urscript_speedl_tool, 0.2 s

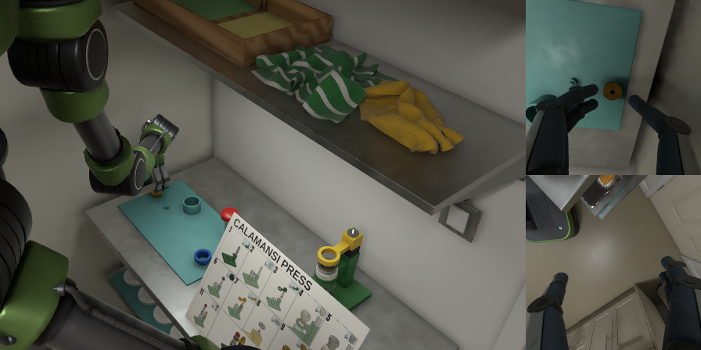R 243 974 394, 0 100 0, 100 0 7, 126, tips 0 -75 146, 12 74 147, -12 74 147. L -294 1029 1333, 0 100 0, -64 0 77, 43, tips 0 30 146, 12 -29 147, -12 -29 147. Base. Camera 1088, 2 59 80, 100 -4 0

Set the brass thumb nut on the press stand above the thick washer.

speedl(in_tool([0.000, 0.000, 0.000, 0.00, 0.00, 0.00]), a=5) # right
rq_move(0) # right
set_thumb([0.000, 0.000, 0.000]) # right
set_index([0.000, 0.000, 0.000]) # right
set_middle([0.000, 0.000, 0.000]) # right
speedl(in_tool([-0.007, 0.002, 0.049, 0.00, 0.00, 0.00]), a=5) # left
rq_move(168) # left
set_thumb([0.000, 0.000, 0.000]) # left
set_index([0.000, 0.000, 0.000]) # left
set_middle([0.000, 0.000, 0.000]) # left
set_base([0.000, 0.000, 0.00])
